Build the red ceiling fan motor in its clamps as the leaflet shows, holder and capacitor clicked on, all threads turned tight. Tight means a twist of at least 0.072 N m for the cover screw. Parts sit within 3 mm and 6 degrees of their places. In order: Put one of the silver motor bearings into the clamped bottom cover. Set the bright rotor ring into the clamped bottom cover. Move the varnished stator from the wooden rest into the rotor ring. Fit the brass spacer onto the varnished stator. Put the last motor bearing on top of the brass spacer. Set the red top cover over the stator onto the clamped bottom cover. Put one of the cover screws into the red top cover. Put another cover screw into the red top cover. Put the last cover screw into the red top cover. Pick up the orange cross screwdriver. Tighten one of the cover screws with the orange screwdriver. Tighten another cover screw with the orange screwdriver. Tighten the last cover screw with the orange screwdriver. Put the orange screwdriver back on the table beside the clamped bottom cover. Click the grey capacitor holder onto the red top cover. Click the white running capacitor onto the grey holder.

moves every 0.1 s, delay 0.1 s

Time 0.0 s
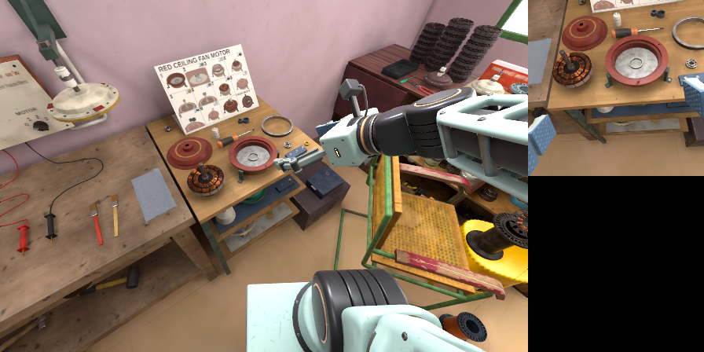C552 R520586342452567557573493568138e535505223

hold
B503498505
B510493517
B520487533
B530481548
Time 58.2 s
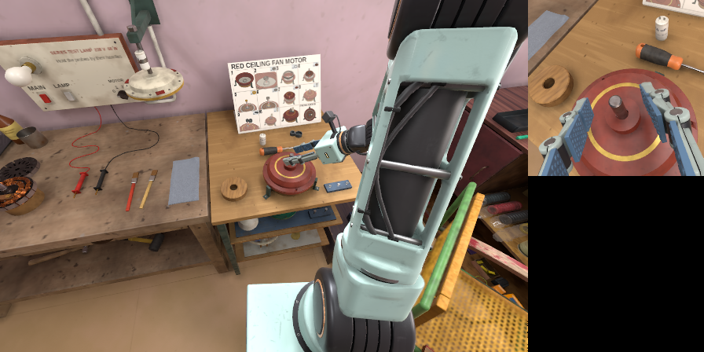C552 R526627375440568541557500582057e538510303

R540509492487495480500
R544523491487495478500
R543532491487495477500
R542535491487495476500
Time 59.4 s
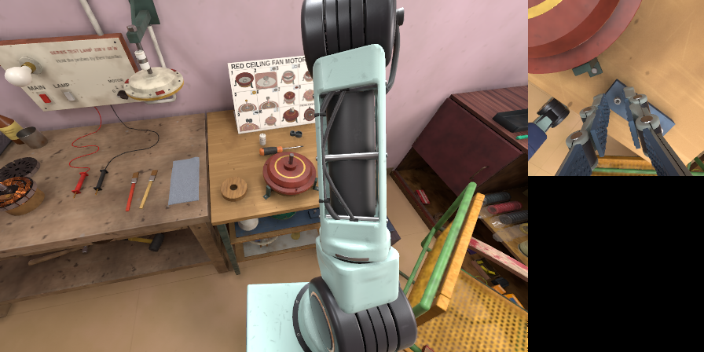C552 R560653368500600500543500590020e523521318

R499508500
R499514501500501500480
R500512501
R500504500
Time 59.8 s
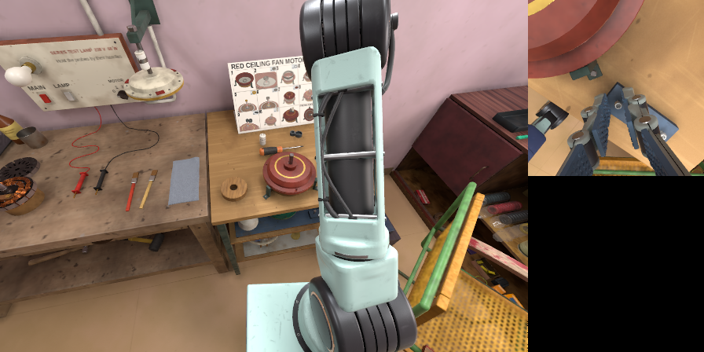C552 R560657368500600500543500590013e523523320

hold
hold
hold
hold
hold
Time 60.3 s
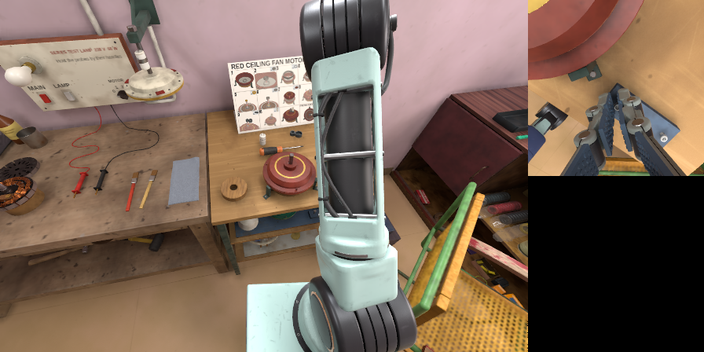C552 R560657368500600500543500590007e523523320

R500493500e495499498
R500485500e494495493
R497475501500499500500e494489487
R493466502e494485481
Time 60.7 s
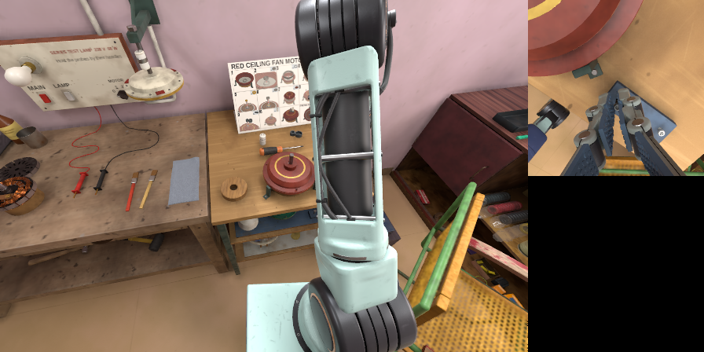C552 R560653368500600500543500590007e521522319

R485459504499498500500
R477456506
R469458509499498500500
R463462510
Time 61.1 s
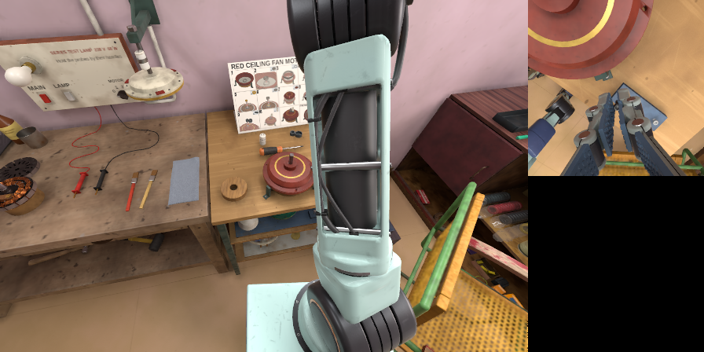C552 R552635370500600500541500591007e518515309

R459468511499498500500
R455472513
R452478514500498500500
R450483514500498500500
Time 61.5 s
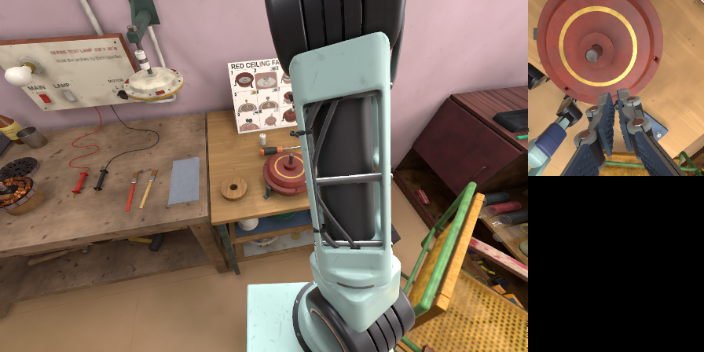C552 R534621376500600500539500592007e512511301

R450491514500498500500
R449499515
R451513514500498500500
R458525512
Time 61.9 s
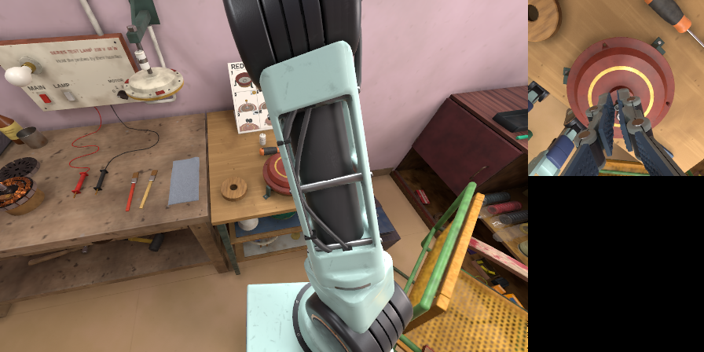C552 R512618382501600500536500593007e504513301

R469538509501498501500
R482544506501498501500
R492538503
R498528501
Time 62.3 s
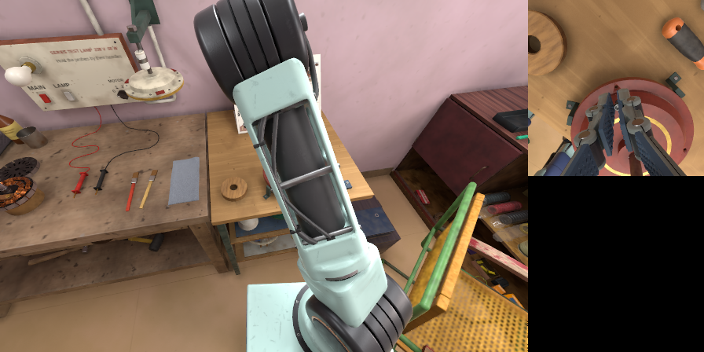C552 R500632385501600499534500594007e497521308

R501514499
R501505499
hold
hold
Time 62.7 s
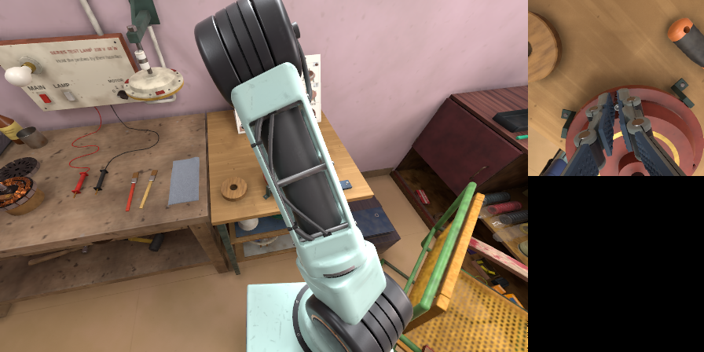C552 R500640385500600500534500594007e496524310

hold
R498502501
R497504502
R498506501
R500506500
R501506500
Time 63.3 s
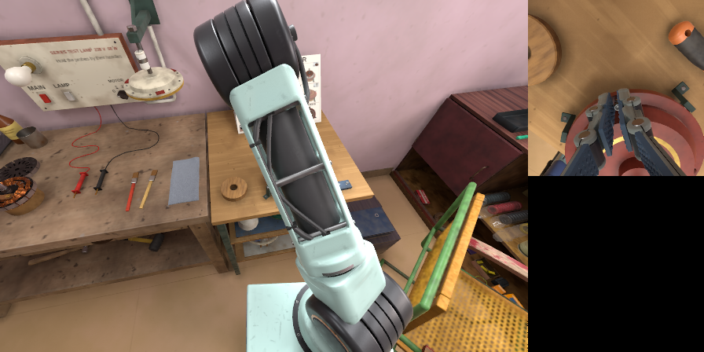C552 R499642385500600500534500594007e495525311

R500505500
R500505500
R500505500
hold
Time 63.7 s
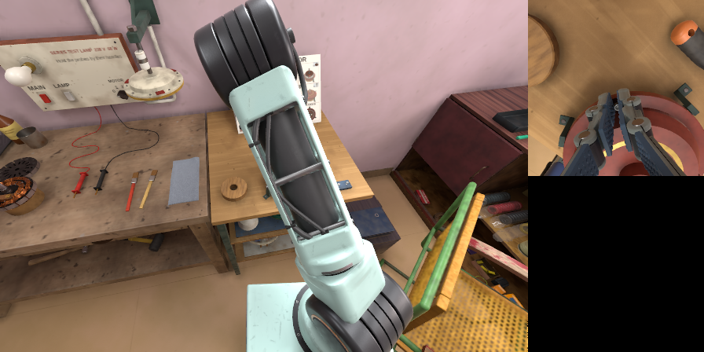C552 R499644385500600500534500594007e495525312

hold
R500501501500500500510
hold
hold
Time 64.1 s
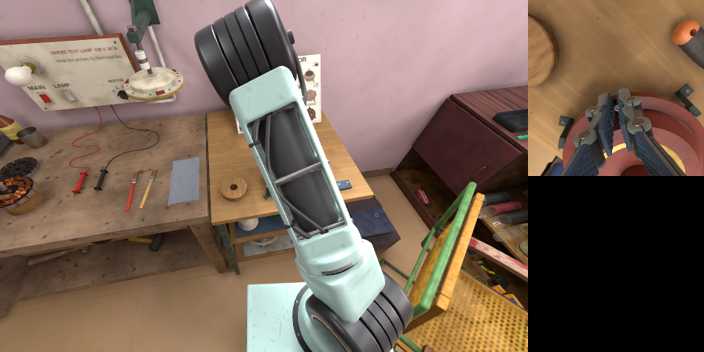C552 R499645385500600500534500594008e495526313

hold
hold
hold
R500492500
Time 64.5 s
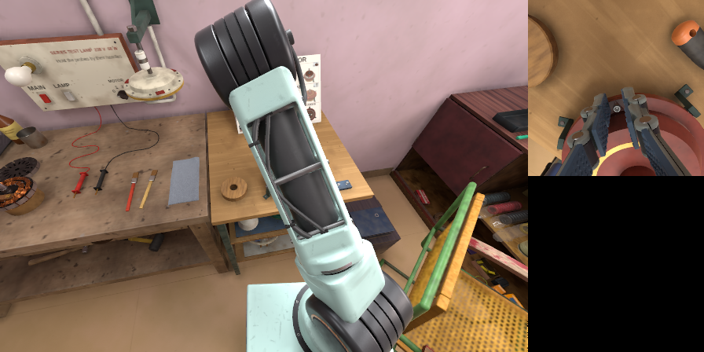C552 R499645386500600500534500594018e495526313

R501483500500499500500
R503473499500497500500
R506467498500495500500
R516462496500494500500
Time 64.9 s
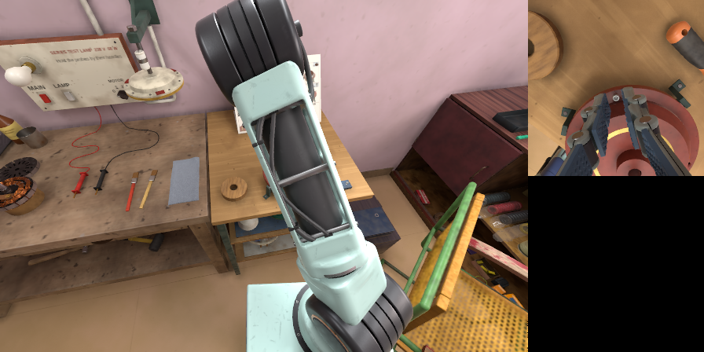C552 R500636385500600500531500595018e496523310

R527462494499493500500
R538470492499492500500
R545479491499492500503
R548489490499492500500
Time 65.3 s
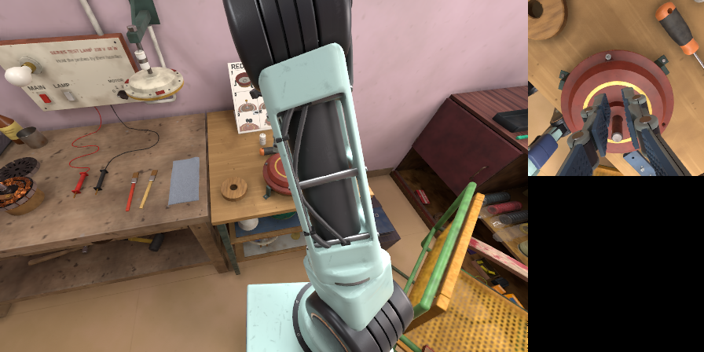C552 R513622382500600500520500598018e504515304

R550497490500492500500
R550504490500492500500
R550508489500493500500
R549513490500493500500
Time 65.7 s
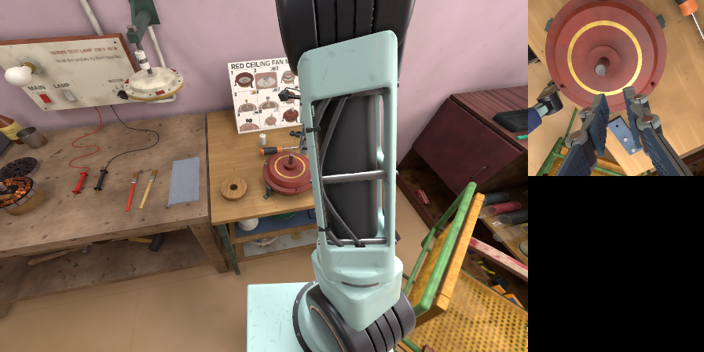C552 R535621378500600500508500600021e513511302

R547517490500492500500
R545522491500492500500
R544526491500492500500
R541530492500492499500
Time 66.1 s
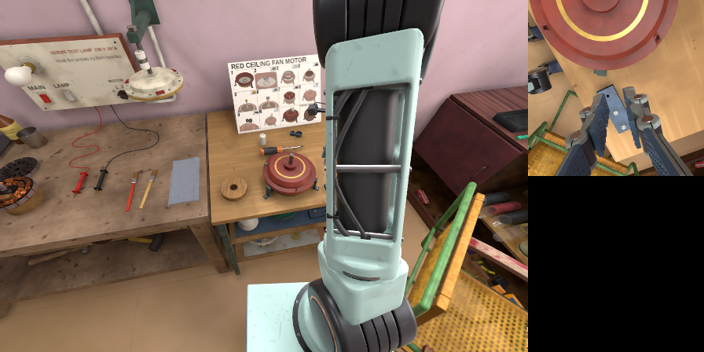C552 R555629374499600500497500600021e522512306

R537534492500492499500
R529538493500493500500
R522539495500493500500
R512532498501495499500
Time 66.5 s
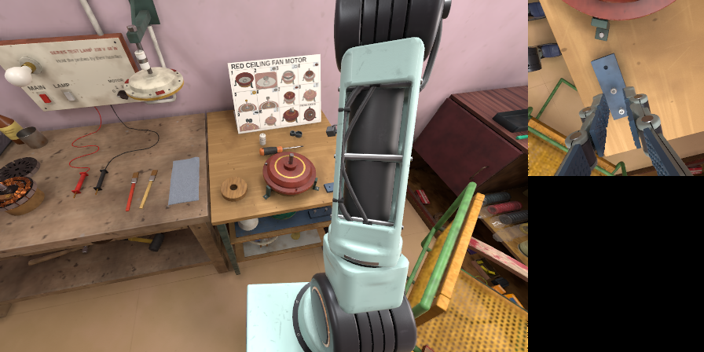C552 R570645370499600499485501599021e530518315

R505522499501497499500
R501510499
hold
hold
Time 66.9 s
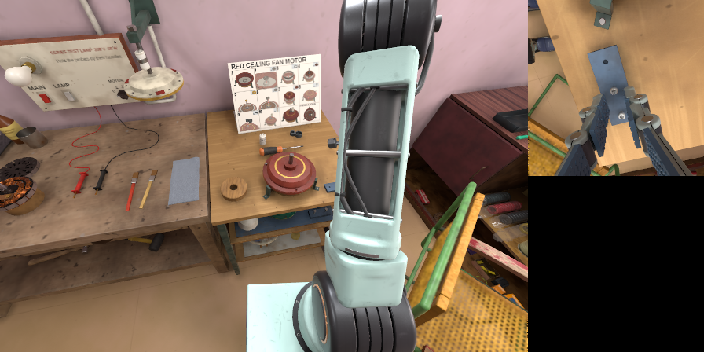C552 R572653370500600500481500598021e534522320

hold
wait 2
R500508500500499500500
R501514500500499500479
R501511500
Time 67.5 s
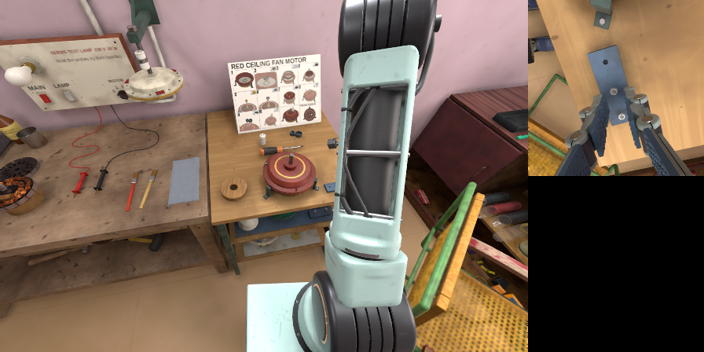C552 R572654370500600500481500598021e534522320

hold
hold
R500500500
hold
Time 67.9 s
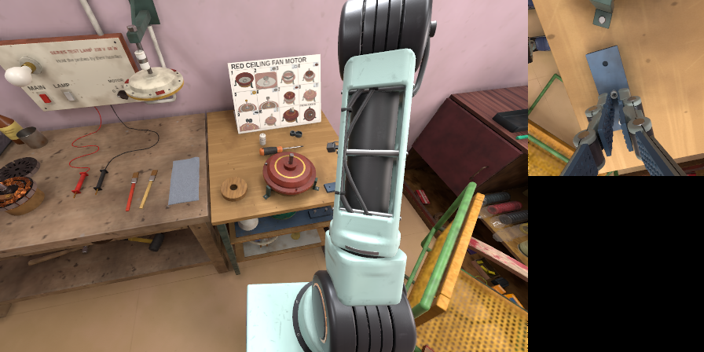C552 R572657370500600500480500598008e534524322

hold
hold
R500493500
R499486501
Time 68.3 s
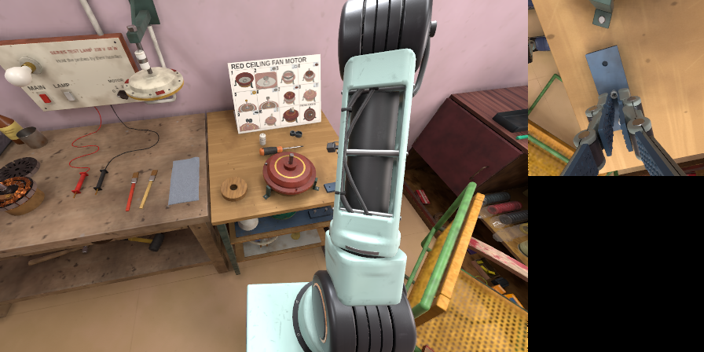C552 R572657370500600500480500598008e534524322

R495478504499496500500
R489473508499491500500
R480471515500488500500
R473471521500486500500
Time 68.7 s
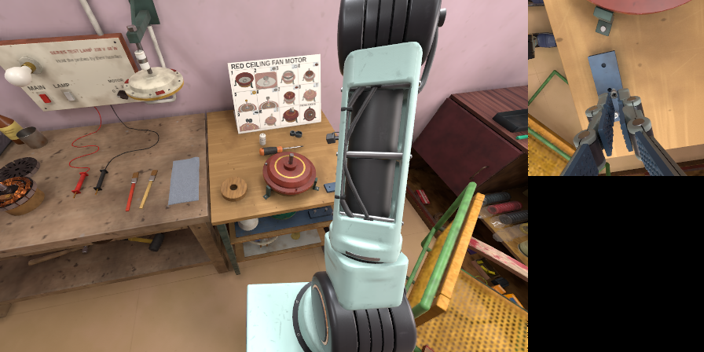C552 R569647372500600500472500596008e532520318

R468475524499485500500
R466478526499485500500
R465482527500485500500
R464487527500485501500e486505505
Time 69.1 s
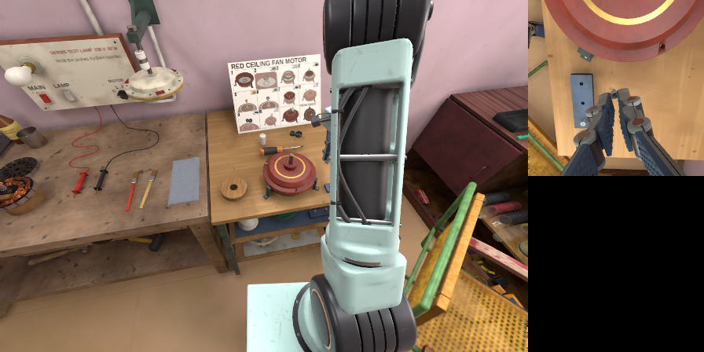C552 R555636383501600499452501588008e527518315

R466498525500486501500
R470509522501487500500
R483516513501492500500
R494517505
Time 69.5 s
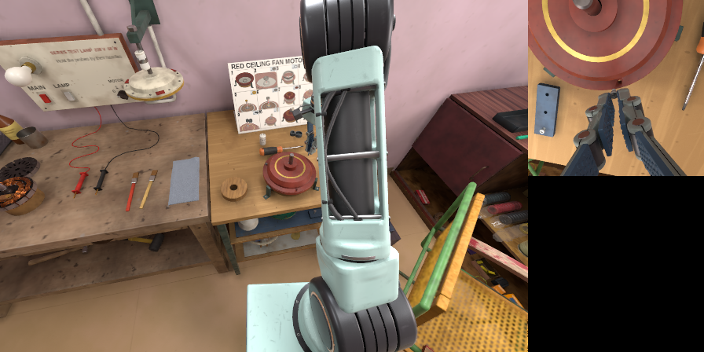C552 R541636393501600499435501576008e522522319

R500511501
hold
R500500499500499500500
hold
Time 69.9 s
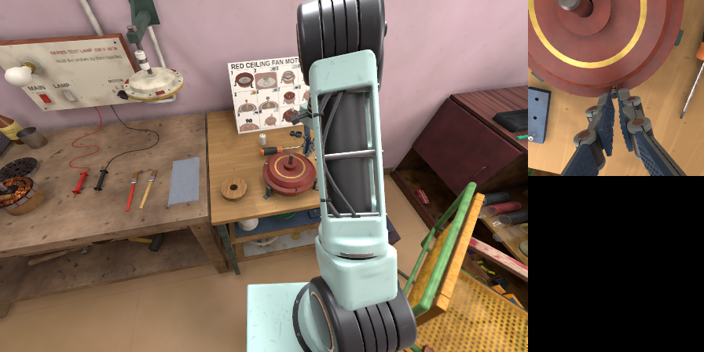C552 R541640393500600500434500575008e521524321

R500500500500500500500
hold
R500502500
R501505500
R501507501
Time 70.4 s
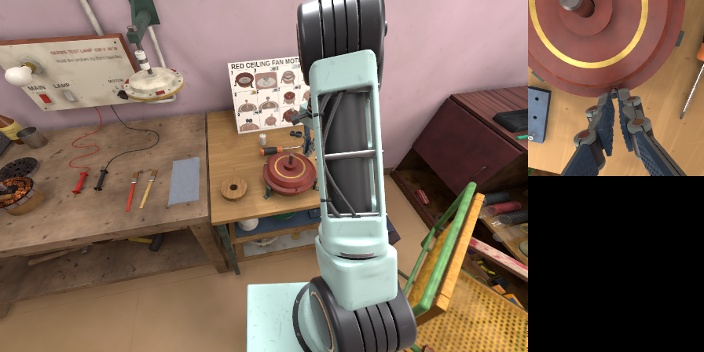C552 R541641393500600500434500575008e521524321

R500506501
R500505500
R500505499
R500506500
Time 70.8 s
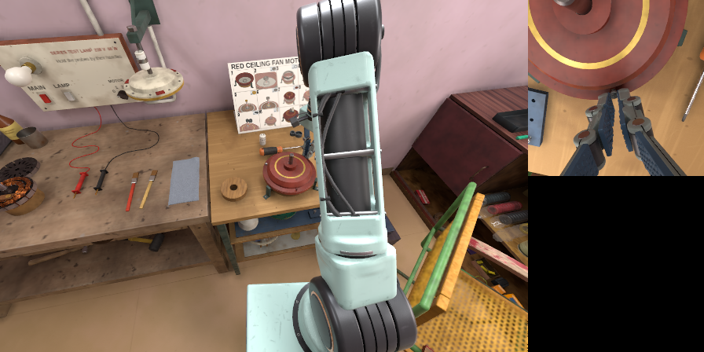C552 R541643394500600500434500575008e521525322

R500505500
R500503501
hold
hold
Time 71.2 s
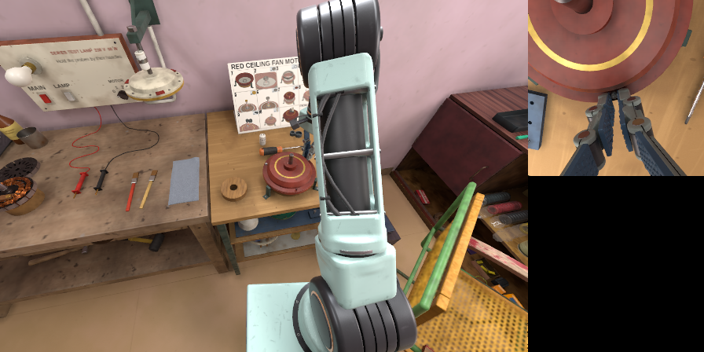C552 R541645393500600500434500575008e521526323

R500500500
hold
hold
hold
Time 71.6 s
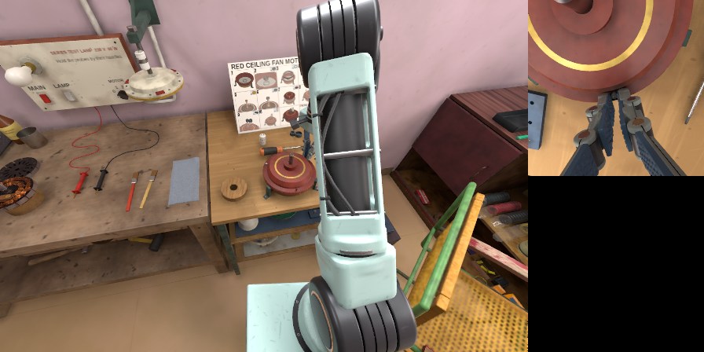C552 R541645393500600500434500575008e521526323

R500500501500500500510
hold
hold
hold
hold
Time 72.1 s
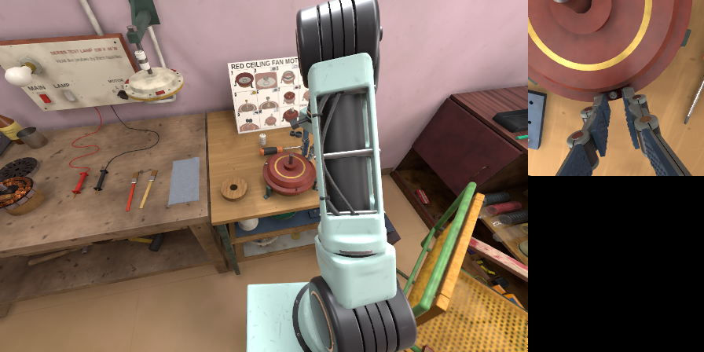C552 R541645393500600500434500575018e521526323

hold
R500493500
R501485499
R508481494500496500500
R518483488500492500500
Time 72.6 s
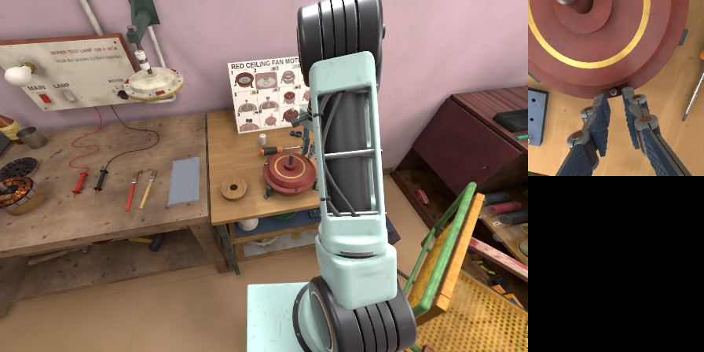C552 R541642393500600500434500575018e522525322

R529490482500489501500
R536498478500487501503
R538506476499487500503
R539510475499487500503
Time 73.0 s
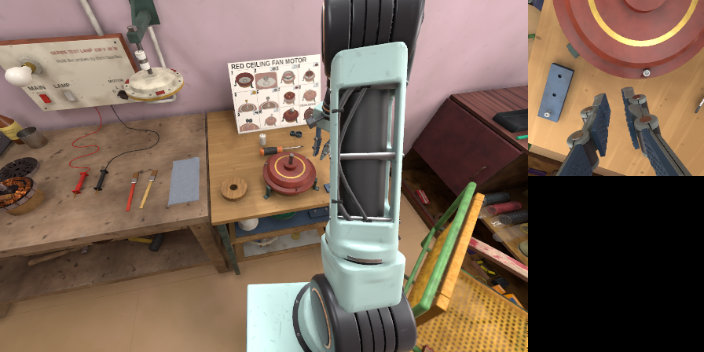C552 R553637386500600500423500564018e528519317

R538514475500487500500
R536517477500487500500
R533522478500487500500
R528525481500488500500
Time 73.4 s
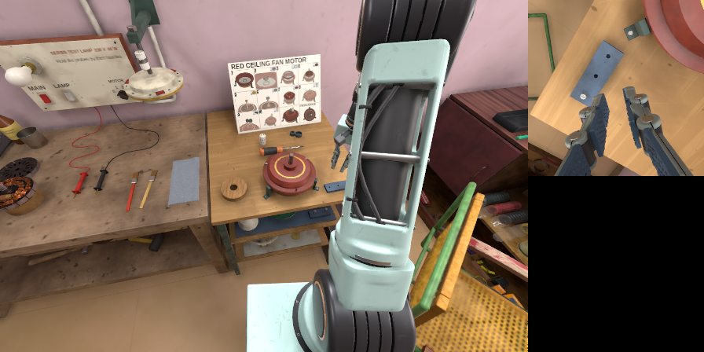C552 R569643376500600500412500548021e537518315

R520522487500491500500
R510518493500493500500
R504510498
hold
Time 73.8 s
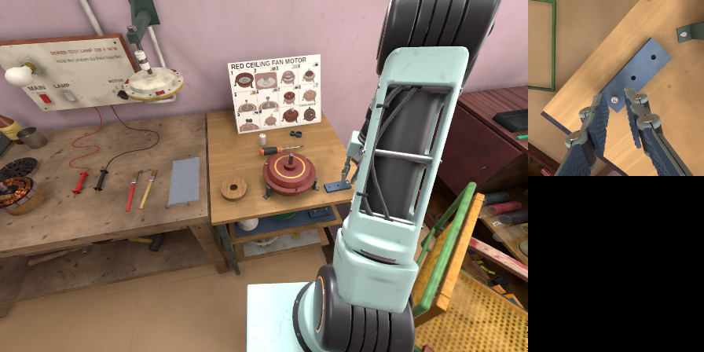C552 R578652370500600500406500535021e545521317

hold
hold
R500508500
R500514500499500500479
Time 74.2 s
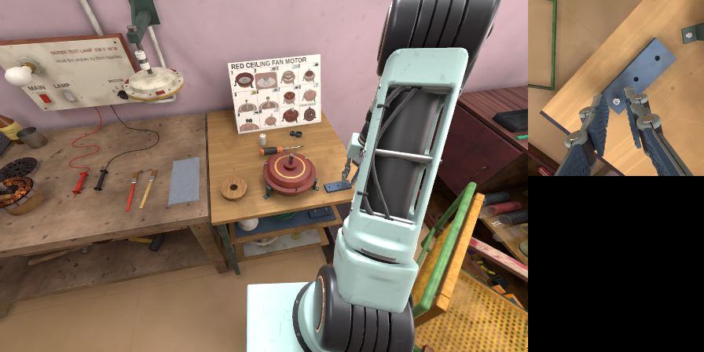C552 R578654370500600500406500534021e545521317

R500511500
hold
hold
hold
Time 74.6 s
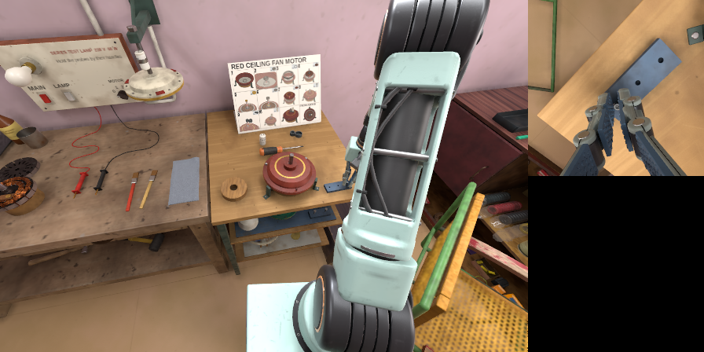C552 R578657370500600499406500534008e546523320

hold
hold
hold
R500493500
R499486499
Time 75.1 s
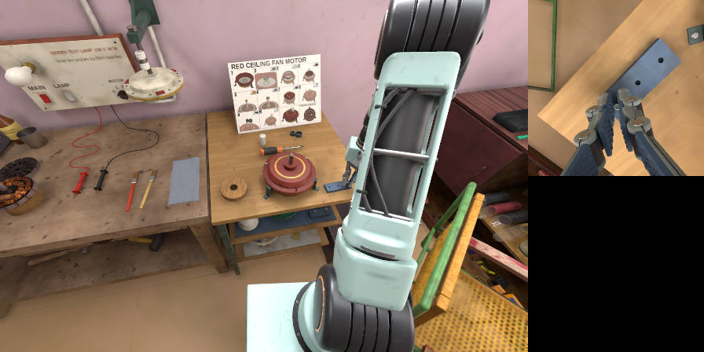C552 R578657370500600499406500534008e546523319

R492478497500496500500
R483474494500492500500
R472473491500490500500
R463475488500489500500
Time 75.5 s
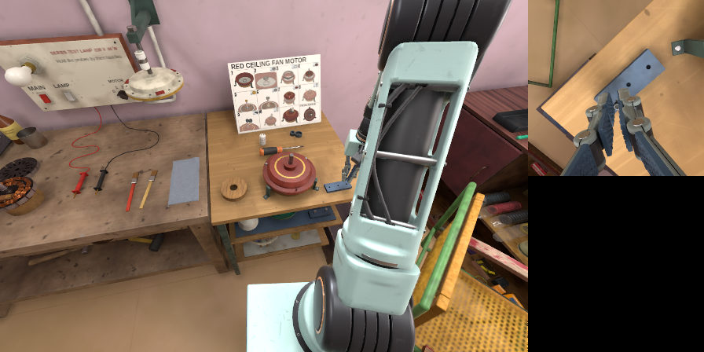C552 R573647368500600500404500526008e543518314

R459478486499488500500
R457480485499487500500
R457484486499488500500
R456486486499488501500
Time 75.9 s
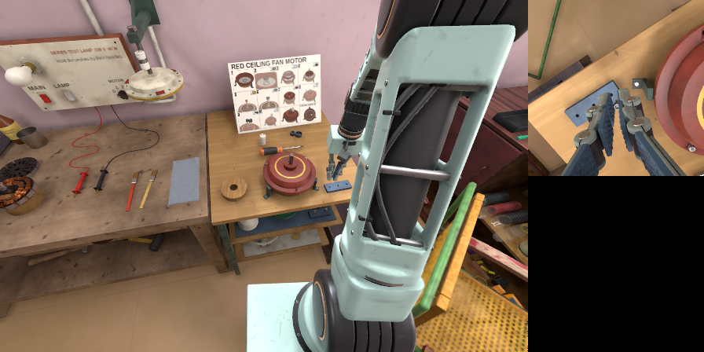C552 R555638362501600500400501508008e535509302

R454489485499488501500
R454492485500488501500
R456501486500488500500
R462509488499489500500
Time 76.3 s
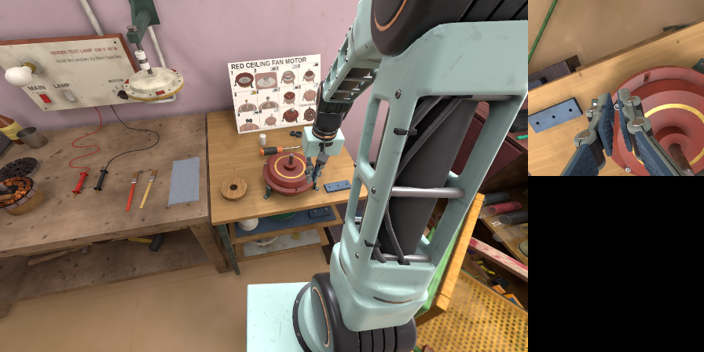C552 R536634356501600500400501490008e530504292

R477516493499492501500
R492518498
R500512500
hold
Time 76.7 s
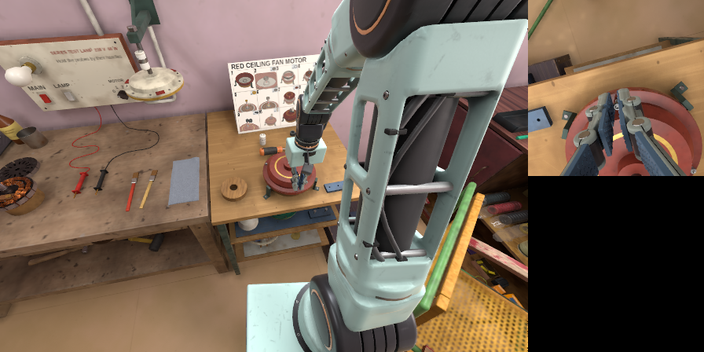C552 R527640353500600499402500481008e527505294

hold
hold
hold
R499503500
R499505501
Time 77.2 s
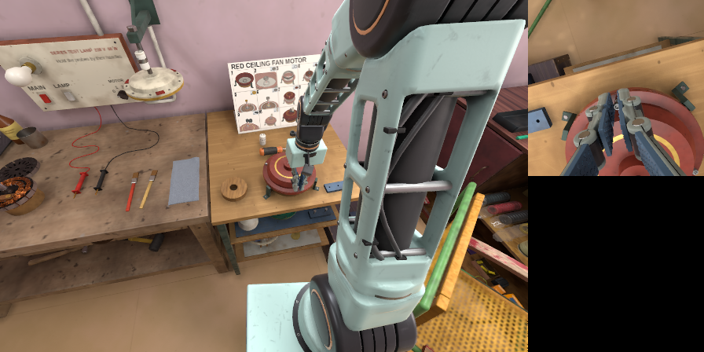C552 R527640353500600500402500481008e527505294

R499506501
R500505500
R500505499
R500505500
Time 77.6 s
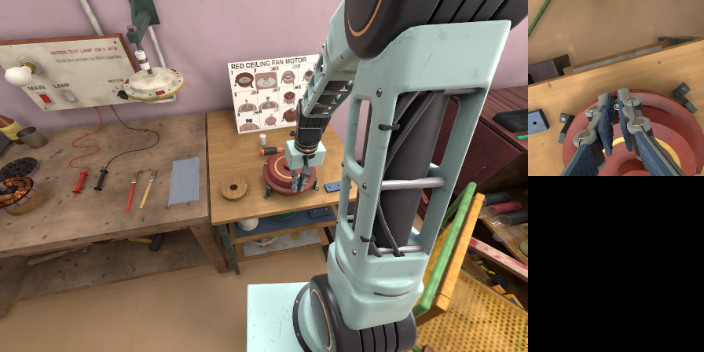C552 R527643354500600499402500481008e526506296

R500505500
R500505500
hold
hold
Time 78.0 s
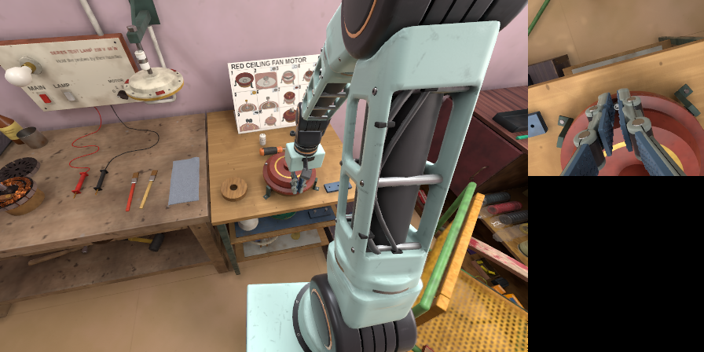C552 R527645354500600499402500481008e526507298

hold
R500501499500500500510
hold
hold
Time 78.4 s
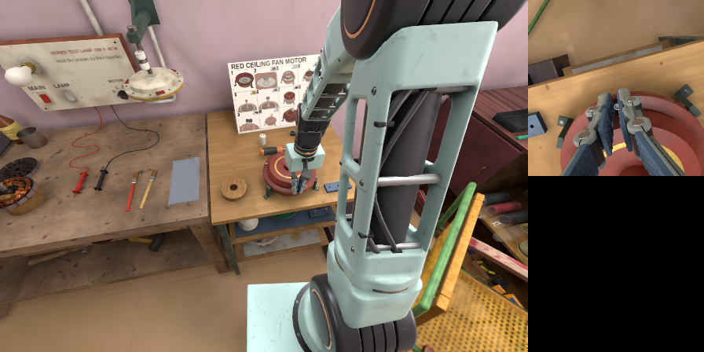C552 R527645354500600500402500481008e526507298

hold
hold
hold
R500492501
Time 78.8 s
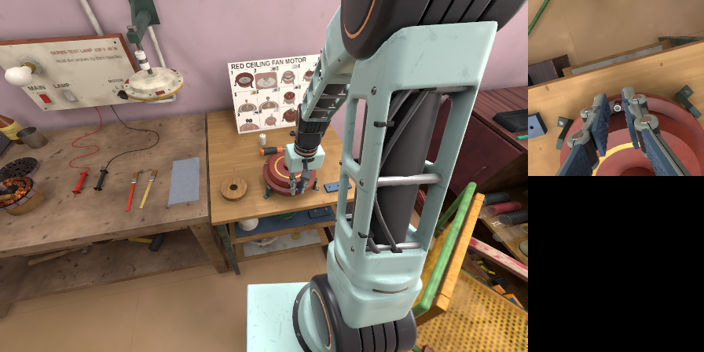C552 R527645353500600500402500481018e526507298

R500483501500498499500
R499472502499491496500
R498464506498484492500
R495459516497478489500
